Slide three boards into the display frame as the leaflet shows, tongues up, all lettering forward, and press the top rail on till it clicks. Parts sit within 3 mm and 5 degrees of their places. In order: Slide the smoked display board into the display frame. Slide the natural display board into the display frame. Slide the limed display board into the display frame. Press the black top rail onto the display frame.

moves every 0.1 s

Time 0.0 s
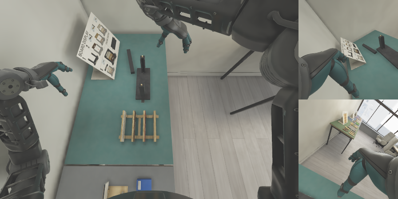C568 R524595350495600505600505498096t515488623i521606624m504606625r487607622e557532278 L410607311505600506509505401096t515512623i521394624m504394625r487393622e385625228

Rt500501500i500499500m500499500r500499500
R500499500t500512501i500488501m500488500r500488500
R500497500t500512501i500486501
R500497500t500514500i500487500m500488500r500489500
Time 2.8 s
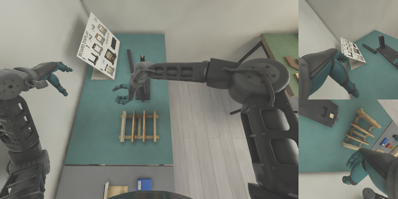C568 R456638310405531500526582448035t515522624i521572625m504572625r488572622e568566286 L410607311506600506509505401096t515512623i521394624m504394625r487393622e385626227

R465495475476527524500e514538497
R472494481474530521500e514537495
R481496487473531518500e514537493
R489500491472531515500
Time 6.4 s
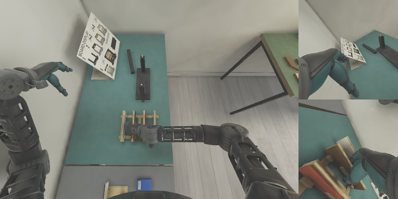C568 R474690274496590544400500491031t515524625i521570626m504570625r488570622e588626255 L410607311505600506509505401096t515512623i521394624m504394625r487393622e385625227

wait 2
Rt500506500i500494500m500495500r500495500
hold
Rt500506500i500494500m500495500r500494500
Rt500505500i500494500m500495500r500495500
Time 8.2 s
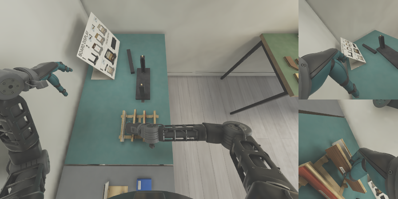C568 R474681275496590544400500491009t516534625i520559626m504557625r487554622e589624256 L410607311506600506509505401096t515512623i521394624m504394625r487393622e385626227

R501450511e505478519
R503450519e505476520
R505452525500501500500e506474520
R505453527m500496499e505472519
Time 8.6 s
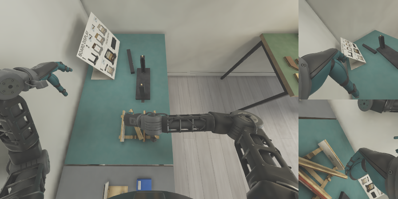C568 R476659284496590544400500491000t515545621i520553625m504554623r488550621e591613265 L410606311506600506509505401096t515512623i521394624m504394625r487393622e385625228

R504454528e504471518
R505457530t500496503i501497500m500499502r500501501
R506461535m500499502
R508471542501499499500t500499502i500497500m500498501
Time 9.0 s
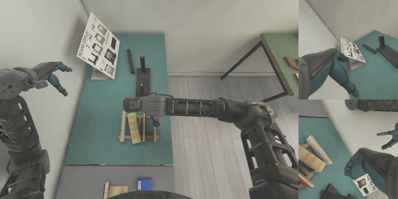C568 R478641298496590544400500491000t515541624i521552626m504552625r488551621e593601272 L410606311506600506509505401096t515512623i521394624m504394625r487393622e385625228

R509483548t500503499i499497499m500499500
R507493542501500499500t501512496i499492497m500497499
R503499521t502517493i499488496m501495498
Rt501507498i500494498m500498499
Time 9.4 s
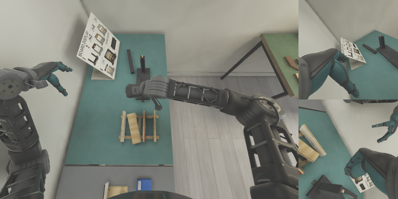C568 R480638312497589545400502491000t515544623i521552626m504550625r488551622e593595274 L410606311505600506509505401096t515512623i521394624m504394625r487393622e385625227

R500500499t501502500i500496499m500501500
Rt500502499m500501500
Rm500499500
Rt500502499i500497499m500499500
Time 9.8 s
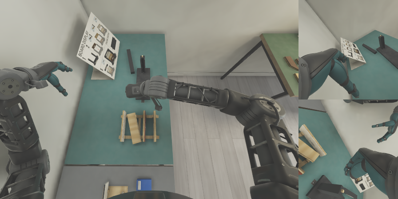C568 R481638312497589545400502491000t515542624i521552626m504551625r488551622e593595274 L410606311505600506509505401096t515512623i521394624m504394625r487393622e385625228

R500498500t500495500i500505500m500507501r499507501
R500496500t500484501i500516501m500517501r500512500
Rt500479500i500516499m500520500r500516500
Rt501484500i499516499m500515500r500516500
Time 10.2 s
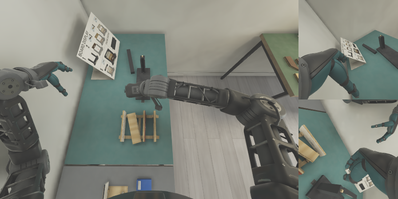C568 R481637312497589545400502491027t514525624i521566626m504569625r488566622e593595274 L410606311506600506509505401096t515512623i521394624m504394625r487393622e385625228

Rr500511500
Ri500505500
Rt500499500
B498500500
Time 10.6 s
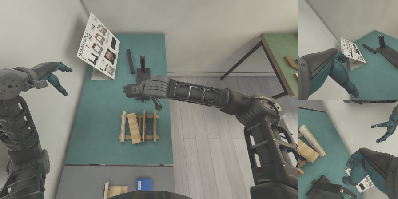C568 R481637312497589545400502491038t515520624i521573625m504573626r488574622e593595274 L410606311506600506509505401096t515512623i521394624m504394625r487393622e385625228

B489500500
B474500500
B460500500
B449501500
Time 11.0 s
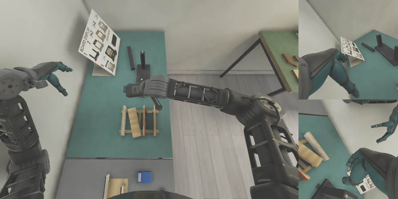C568 R484636311497589545400502491038t515520624i521573625m504573626r488574622e596594277 L413606310506600505509505401096t515512623i521394624m504394625r487393622e388625230

B444501500
B445500500
B452500500
B463500500
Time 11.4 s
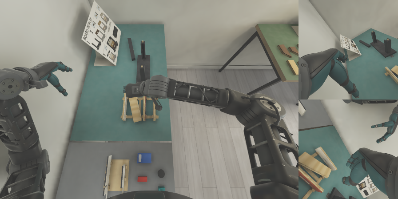C568 R483636313498589545400502492038t515520624i521573625m504573626r488574622e594593277 L412605314506600505508505400096t515512623i521394624m504394625r487393622e386624233

B477500500
R500499503
hold
hold
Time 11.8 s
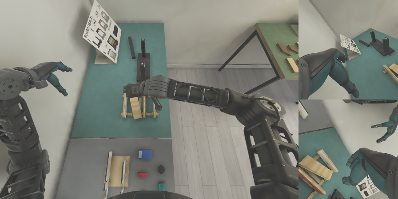C567 R481635317497589545400502491038t515520624i521573625m504573626r488574622e594593279 L410605317506600506509505401096t515512623i521394624m504394625r487393622e386624233

hold
hold
hold
hold
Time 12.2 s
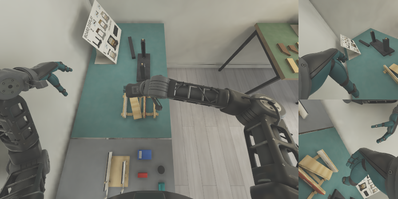C567 R481636317497589545400502491038t515520624i521573625m504573626r488574622e594593279 L410605316506600506509505401096t515512623i521394624m504394625r487393622e386624233

hold
R500502498501498498500
R501507496503495495500e497504500
R502512493506492491500e495509499
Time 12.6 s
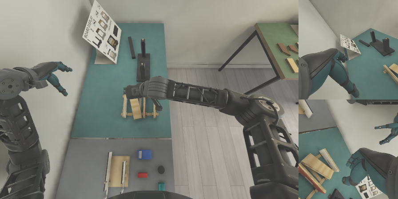C567 R481637316499588547401505487038t515520624i521573625m504573626r488574622e593594279 L410605316506600506509505401096t515512623i521394624m504394625r487393622e386624233

R502517489509487487500e493512498
R503520485510483484500e490513498
R504521482512479481500e488515497
R504522481513476478500e486518497
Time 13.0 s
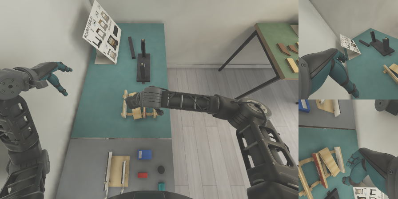C567 R483646309505578563414536463038t515520624i521573625m504573626r488574622e589600278 L410605316506600506509505401096t515512623i521394624m504394625r487393622e386624233

R504521479513474477500e484519496
R503518478513472476500e484520494
R502514478512470476500e483520493
R501512479511471477500e483520493
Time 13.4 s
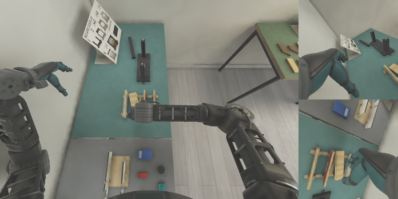C567 R484652302500565576449565444038t515520624i521573625m504573626r488574622e582608276 L410605316505600506509505401096t515512623i521394624m504394625r487393622e386624233

R501509479510472478500e484518492
R501506480508474480500e485516492
R500504482506477483500e487515492
R500502485504481485500e488513493
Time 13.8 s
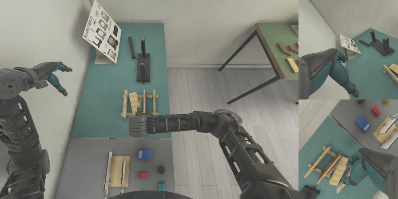C567 R484655292484557581498582442038t515520624i521573625m504573626r488574622e577615272 L410605316506600506509505401096t515512623i521394624m504394625r487393622e386624233

R499500488503485488500e490509494
R499501492502490492500e493506496
R500501495501495496500e497504498
hold
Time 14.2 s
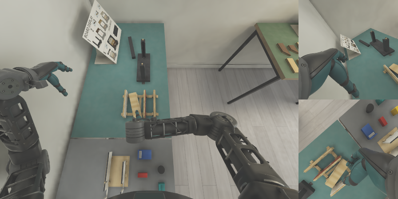C567 R484655289479556580514583445038t515520624i521573625m504573626r488574622e574618270 L410605316505600506509505401096t515512623i521394624m504394625r487393622e386624233

hold
hold
hold
R500510500500500500500
R500522501
